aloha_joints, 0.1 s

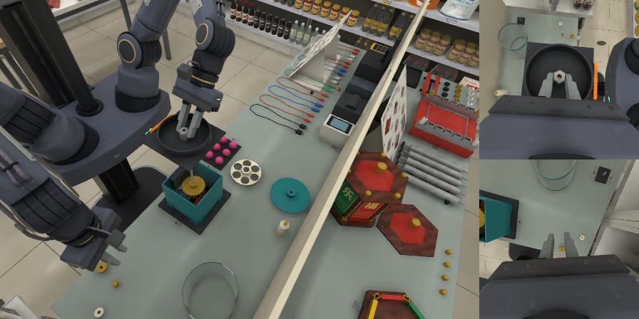R joints -3 21 -17 107 -11 39 -26, 466 -299 253, 20 6 -98, 33 -94 1, 20. L joints 6 24 33 100 1 53 -66, 427 4 378, 0 -57 -82, -100 0 0, 24. Torso joints 582. Base. Camera 760 -321 865, -28 53 -80, 84 54 7
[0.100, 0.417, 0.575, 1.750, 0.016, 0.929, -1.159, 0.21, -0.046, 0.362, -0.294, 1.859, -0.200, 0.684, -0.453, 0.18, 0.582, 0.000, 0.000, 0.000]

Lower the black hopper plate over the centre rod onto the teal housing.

[0.095, 0.433, 0.566, 1.757, 0.004, 0.915, -1.154, 0.00, -0.046, 0.362, -0.294, 1.859, -0.199, 0.684, -0.453, 0.18, 0.582, 0.000, 0.000, 0.000]
